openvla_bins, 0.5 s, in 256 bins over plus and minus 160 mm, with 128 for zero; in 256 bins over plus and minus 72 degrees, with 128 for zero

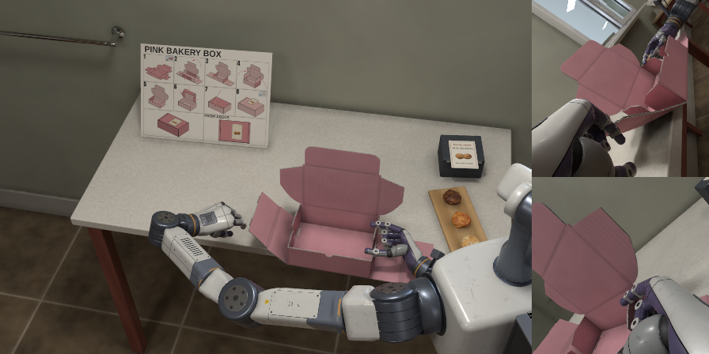R 282 164 1864, -97 -11 23, 23 -74 63, 50, tips 21 3 125, 16 93 126, 6 43 71, -10 41 63, -21 40 57. L -80 142 1883, 41 26 87, -84 49 25, 14, tips 15 -27 124, 15 -67 126, 6 -44 74, -10 -40 66, -22 -39 60. Camera 1540, -5 -69 -72

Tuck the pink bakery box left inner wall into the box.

128 128 128 128 128 128 141 129 127 128 128 128 128 128 128 128 128 128 128 128 128 129 178 104 136 128 130 134 36 128 128 128 128 128 128 128 128 128 128 128 128 128 128 128
